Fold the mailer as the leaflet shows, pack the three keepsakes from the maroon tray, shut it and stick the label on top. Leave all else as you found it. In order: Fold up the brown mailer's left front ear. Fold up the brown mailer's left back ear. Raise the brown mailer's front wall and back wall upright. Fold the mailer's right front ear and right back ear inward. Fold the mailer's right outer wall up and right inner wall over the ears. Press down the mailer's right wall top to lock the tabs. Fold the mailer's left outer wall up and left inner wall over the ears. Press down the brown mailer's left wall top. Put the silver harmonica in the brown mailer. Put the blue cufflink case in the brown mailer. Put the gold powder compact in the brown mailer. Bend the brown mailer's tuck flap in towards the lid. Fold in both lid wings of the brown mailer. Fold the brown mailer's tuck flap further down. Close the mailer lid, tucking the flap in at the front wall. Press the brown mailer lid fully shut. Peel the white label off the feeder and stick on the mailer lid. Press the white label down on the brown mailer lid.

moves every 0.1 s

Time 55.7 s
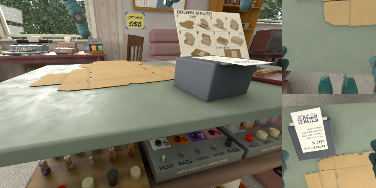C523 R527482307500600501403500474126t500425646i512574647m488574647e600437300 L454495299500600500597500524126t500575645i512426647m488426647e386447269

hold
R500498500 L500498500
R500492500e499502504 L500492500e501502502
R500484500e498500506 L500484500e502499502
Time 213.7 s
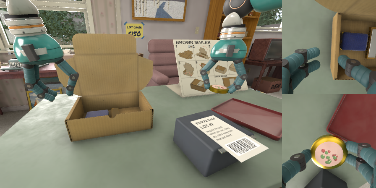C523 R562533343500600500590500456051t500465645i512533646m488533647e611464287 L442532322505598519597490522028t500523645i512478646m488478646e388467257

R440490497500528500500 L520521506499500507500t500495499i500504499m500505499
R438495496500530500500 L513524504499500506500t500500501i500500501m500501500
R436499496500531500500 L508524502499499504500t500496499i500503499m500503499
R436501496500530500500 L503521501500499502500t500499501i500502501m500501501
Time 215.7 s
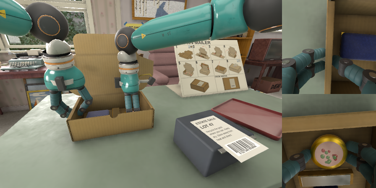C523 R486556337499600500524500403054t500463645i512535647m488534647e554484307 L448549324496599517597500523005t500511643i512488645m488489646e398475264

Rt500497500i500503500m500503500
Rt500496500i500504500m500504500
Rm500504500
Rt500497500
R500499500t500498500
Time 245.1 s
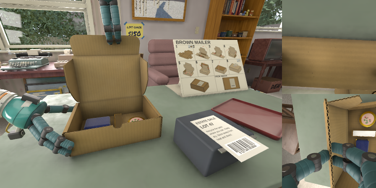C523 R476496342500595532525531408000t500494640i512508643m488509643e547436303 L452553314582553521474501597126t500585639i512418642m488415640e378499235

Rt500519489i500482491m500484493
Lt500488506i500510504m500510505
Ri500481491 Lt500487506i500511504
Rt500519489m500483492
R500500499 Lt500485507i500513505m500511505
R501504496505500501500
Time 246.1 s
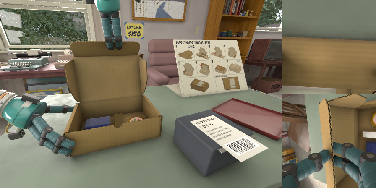C523 R476500341495584554522554419000t500495641i512508644m488508643e552434302 L452553314582553521474501597126t500584640i512419642m488417640e378499236

R499519506523500506500t500520489i500480490
R498521510523500506500
R497523513524500506500
R496525514524500506500
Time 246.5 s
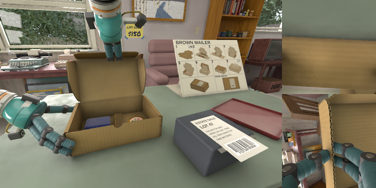C523 R475507345488558580515581443000t500495641i512508645m488508644e549440304 L452553314582553522474501597126t500585640i512420643m488417640e378499236

R496526514524500506500e480531506
R497523512521500506500
R498518509516500504500
R499511505509500502500
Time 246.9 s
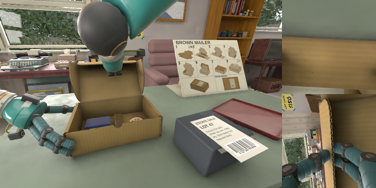C523 R473515351484530594508595471000t500495641i512508645m488508644e541453306 L452553314582553522474501597126t500585640i512420642m488417640e378499235

R500505502i500479489 Li500516506m500510505
hold
hold
R502495495493500498500
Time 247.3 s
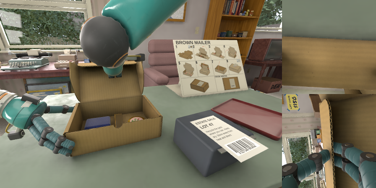C523 R473515351484527595507596474000t500495641i512508645m488508644e541454306 L452553314582553522474501597126t500584640i512419642m488417640e378499235

R504487488486500496500
R506481481481500494500
R506479477478500494500t500519489m500484492e517465493
R506480476479500494500t500517490i500480489m500485493e515468492
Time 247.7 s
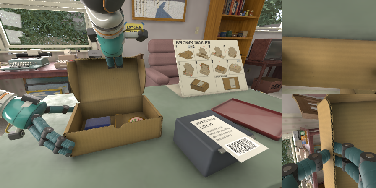C523 R475509344486548586513588453000t500495641i512508645m488508644e548442305 L452553314582553522474501597126t500584640i512419642m488416640e378499235

R506483477482500495500t500512494i500485493m500489495e512477493 Lt500482507i500518506
R504489482486500496500t500504498i500495498m500496498e510484495
R502492489489500497500t500499500i500501500m500501500
R500496495493500498500t500498500i500502500m500502500
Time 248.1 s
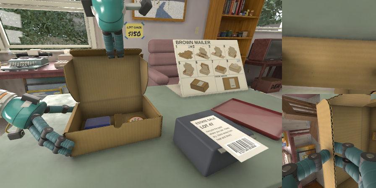C523 R478503334490570571518571432000t500494641i512510646m488510645e552434302 L452553314582553521474501597126t500583640i512419642m488416640e378499235

R499498498495500499500t500501500i500499500m500499500
R500498499496500499500t500499500i500500499m500500499
R500497499496500499500t500497500i500503500m500503500
R501497497497500499500t500490502i500510500m500509501
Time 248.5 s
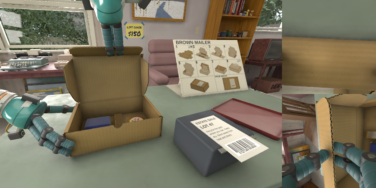C523 R478502333491574566520567428002t500492642i512511646m488511644e553433302 L452553314582553521474501597126t500583640i512419642m488416640e378499235

R502496495497501499500t500490502i500507500m500507501
R503494491t500489502i500509500m500508501
R504492488498500500500t500493502i500505501m500505501 Li500519507m500510505
R504491486t500493501i500506501m500506501
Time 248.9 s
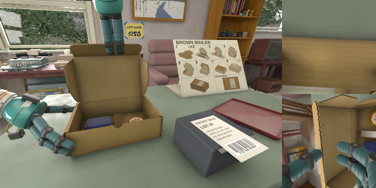C523 R479499329492577563520563425025t500479644i512521646m488520646e555431301 L453553314582553521474501597126t500583640i512419642m488416640e378499235

R504491486499500499500t500495501
R503493488499500499500
R502494491498500500500t500496500i500504500m500505500
R501494497497499501500t500495500i500505500m500505500e506494497
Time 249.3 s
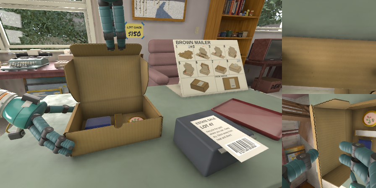C523 R481496324492579561520562424034t500474645i512525647m488525646e556428300 L453553314582553521474501597126t500583640i512419642m488416640e378499236

R499492503496498502500
R497490506494497503500t500495500i500505500m500505500
R497489507492496503500i500504500 Lt500484507i500521507
R497488509491495503500t500495500i500505500m500505500
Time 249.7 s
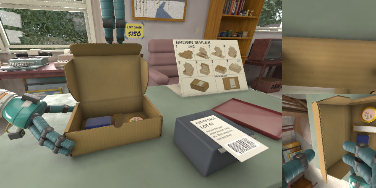C523 R479491326486583554522555420046t500468645i512531647m488530646e560427299 L453553314582553521474501597126t500583640i512419642m488416640e378499236

R496487509491495504500i500504500m500504500
R496490508490496504500t500495500i500505500m500505500
R495493508489497503500i500504500m500504500
R494496509488498502500t500495500i500505500m500505500
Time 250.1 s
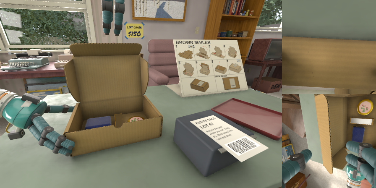C523 R478487328479589541524545414054t500464645i512535647m488535646e564429300 L452553314582553521474501597126t500584640i512419642m488416640e378499236

R494499508487499501500i500504500m500504500
R494501508486499501500t500495500i500505500m500506500
R494502508486499501500m500504500
R494503508486500500500t500495500i500505500m500505500
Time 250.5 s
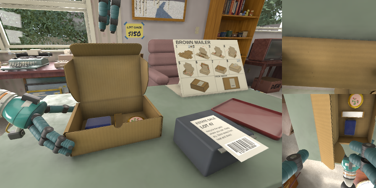C523 R475486332477595522526527407065t500458645i512540647m488540646e560434302 L452553314582553521474501597126t500584640i512419642m488416640e378499236

R493503508487500500500 Li500521507m500509504
R493503508487500501500t500495500i500506500m500506500
R494503509486500501500i500504500m500504500
R494503509486499500500t500495500i500506500m500506500
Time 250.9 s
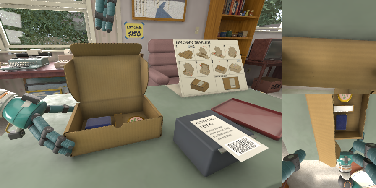C523 R472488335476597498526504403076t500453645i512546647m488546647e553439304 L452553314582553521474501597126t500584640i512419642m488416640e378499236

R493503508486499500500i500503500m500503500
R494505507487500501500t500496500i500504500m500504500
R495506507488500501500
R496510506490500500500
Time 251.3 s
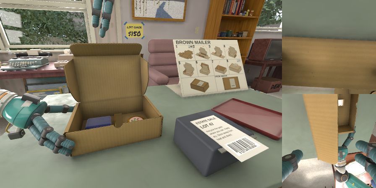C523 R469489338476595478527485405085t500448645i512551647m488551647e541446305 L453553314582553521474501597126t500584640i512419642m488416640e378499236

R496516504492500500500
R497521503495500500500 Li500522508m500508504
R499525502497500500500
R500526501
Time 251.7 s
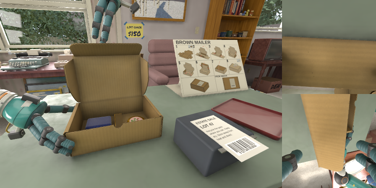C523 R467498339476592470527476407086t500448645i512551647m488551647e534453305 L453553314582553521474501597126t500584640i512419643m488416640e378499236

R500526500
R500522500
R500518501500500500500
R500510500
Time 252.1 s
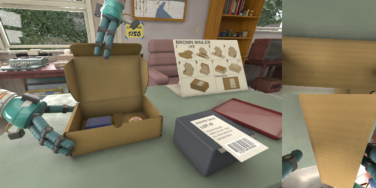C523 R467508339476592469527476407086t500448645i512551647m488551647e535458306 L452553314582553521474501597126t500584640i512419643m488416640e378499236

hold
hold
hold
R502499494
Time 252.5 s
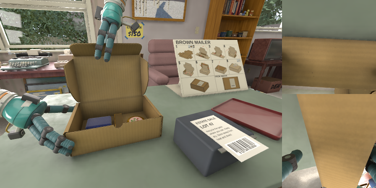C523 R467509339476592469527476407086t500448645i512551647m488551647e536458306 L452553314582553521474501597126t500584640i512419643m488416640e378499236

R504497487 Li500523507
R506497482
R506497479
R507500477
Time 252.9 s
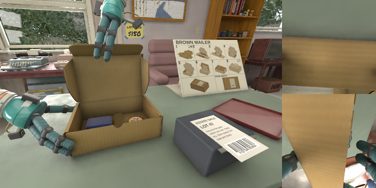C523 R470508331476592470527476407087t500447645i512551647m488551647e546456307 L452553314582553521474501597126t500584640i512420643m488416640e378499236

R507502476e523493501
R506503480
R504503485
R502502491
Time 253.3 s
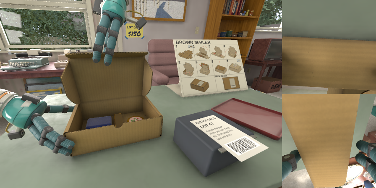C523 R472509323476592470527476407087t500447645i512551647m488551647e554453308 L452553314582553521474501597126t500584640i512420643m488416640e378499236

R501501497
hold
hold
R501502496
R502505493t500502501 Li500524507m500507503
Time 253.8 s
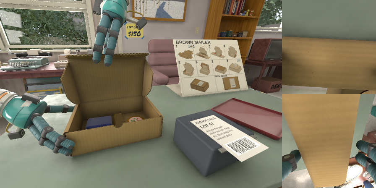C523 R473509322476592469527476407087t500447645i512551647m488551647e555454308 L453553314582553521474501597126t500584640i512420643m488416640e378499236

R503507490
R503508489499501500500
R503507489
R503506491
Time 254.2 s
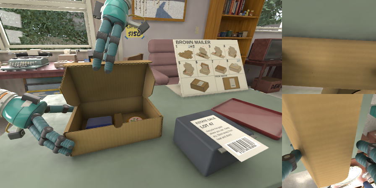C523 R474512317476592469527476407087t500447646i512551647m488551647e558454308 L453553314582553521474501597126t500584640i512420643m488416640e378499236

Rt500502500
hold
R500502498
Rt500504500
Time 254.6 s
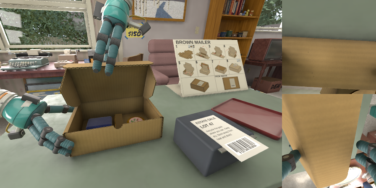C523 R474513316475592470526476407088t500446645i512551647m488551647e559454308 L453553314582553521475501597126t500583640i512419642m488416640e378499236

R500501500498500499500t500504500i500499500m500499500 Lt500485506i500525508
R498497507493500499500i500499500
R496492515488499498500t500502500i500501500m500501500
R499489520487496497500
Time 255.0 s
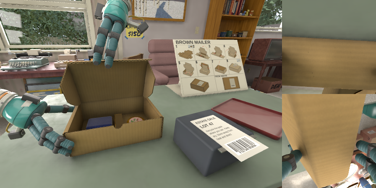C523 R474511319477589461526467409086t500447645i512551647m488551647e554456308 L453553314582553521475501597126t500583640i512419642m488416640e378499236

R504488521488492497500t500499500i500503500m500503500 Lt500489505i500519507m500505503
R513491518493484499500 Lt500496502i500506503m500502501
R521496514499477500500t500499500 L500500500500498500500t500501499i500499499m500499499
R526499513504472501500 L500499499502495502500t500502499i500498499m500498499
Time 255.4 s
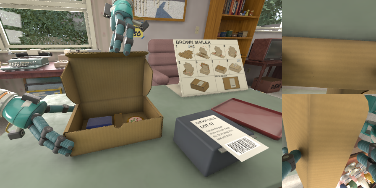C523 R481507328493585448549458424090t500446645i512553647m488553647e540459307 L453553314581553523473501596126t500585639i512417641m488414639e378499235

R527501512506470502500 L499497499505491504500t500499501i500502501m500501501
R526503511507470504500 L497494497508488505500t500502499i500501500m500499500
R524504511507471506500t500502501 L496492495511488504500t500497502i500505502m500504502
R522504512508472509500t500506500i500497500m500497500 L497491493512491503500t500489506i500510505m500510505
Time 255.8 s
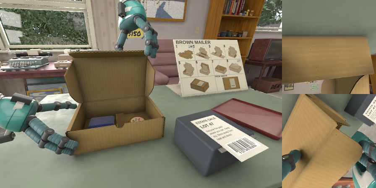C523 R492508333508591459581470450090t500446646i512554647m488553647e542457307 L451550313573554543458486590126t500584640i512420642m488415640e372493229

R519506512509473511500t500508500i500495500m500495500 L498491492512495502500t500487506i500511505m500511505
R514508510510477515500 L500492494512498502500t500486506i500512505m500511505
R510510507510481519500t500504500i500497500m500497500 L501494494511499502500t500492503i500508503
R506510506510486522500t500504500i500497500m500497500 L501493494511500502500t500506499i500495499m500498501
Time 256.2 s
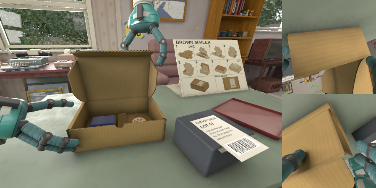C523 R498512338495597474597499478079t500453645i512549647m488549647e558457308 L451547310569548554455469584124t500570647i512430647m488427645e369490224

R503511504509491523500t500505500i500496500m500496500 L501493494511500502500t500506499i500494499m500499501
R500508502507495519500t500506500i500494500m500495500 L501494494510500502500i500496499
R498505501504498514500t500507500i500494500m500494500 L502495494510501502500t500498500i500502500m500503501
R497503500502501509500t500510500i500491500m500491500 L502496495508503502500t500496501i500503501m500501500
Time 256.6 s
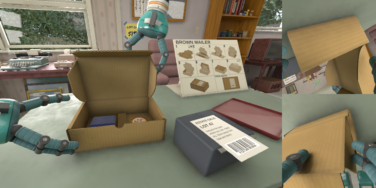C523 R497515339474595482596524486069t500458645i512544647m488544647e574461307 L451544308568542560457456579126t500575646i512426646m488425646e367490220

R496502499500504505500t500511499i500491500m500490500 L503498497505505502500t500490503i500508503m500506503
R496501498499504504500t500511498i500490499m500489499e506499498 L505499498504506502500t500498501i500502501m500503501
R496501498499504504500t500512498i500489499m500487499 L505500499503507502500t500495502i500506502m500507502
R497501499500504504500t500508499i500492499m500490499 L504500499502507502500t500501498i500500499m500501499
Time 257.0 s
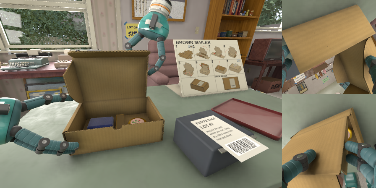C523 R495515338466592483593531480046t500471644i512533646m488534646e577462306 L453543307572540557466449579122t500569647i512431648m488431648e369497216

R497502499500502503500t500504500 L504500499502507502500t500500498m500502499
Ri500496500 L504499499502506502500t500497501i500502501m500502501
R499500500t500501500i500497500m500497500 L504499499502504502500t500485503i500512502m500511502
Rt500500501i500499500m500498500 Lt500479503i500517503m500516503
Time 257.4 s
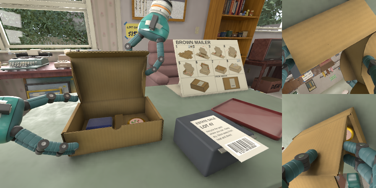C523 R495516338463592484592533478040t500473644i512530646m488530646e578462306 L454543306575541552474446580114t500565648i512433648m488435648e370500216

Rm500499500 L501500501500501500500t500482502i500516502m500514502
Rt500499500 L500500501t500491500i500510501m500507500
Rt500499500 Lt500518496i500489497m500486497
Ri500500501 Li500484496
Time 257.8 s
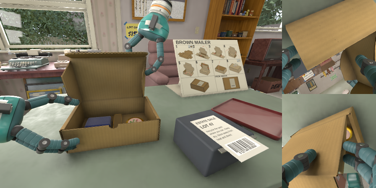C523 R494516338463591484592533478042t500471645i512530646m488530646e578462306 L455543306576541551475446580092t500553649i512443649m488445650e370500216

Rm500500501 Li500487496
Lt500509498i500496499
Lt500506498i500501500
Lt500505498
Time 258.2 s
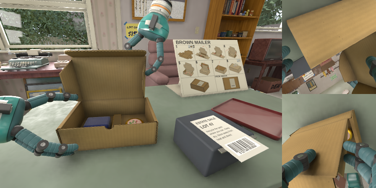C523 R494516338463591484592533478044t500470645i512531647m488531647e578462306 L455543306576541551475446580121t500569646i512431646m488432647e370500216

Rm500499499
Lt500502499
Lt500501500
Lt500499500
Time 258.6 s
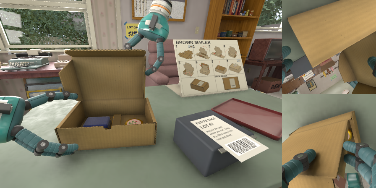C523 R494516338463591484592533478044t500470645i512531647m488531646e578462306 L455543306576541551475446580123t500572644i512432646m488432647e370500216

hold
L499500500
L492499497t500498501
L489499496
L494500497
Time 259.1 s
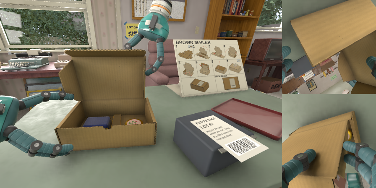C523 R494516338463591484592533478044t500470645i512530647m488531646e578462306 L452543306576541551475446580120t500569645i512432646m488432647e369500214

hold
hold
L489499498
L479499497499498499500
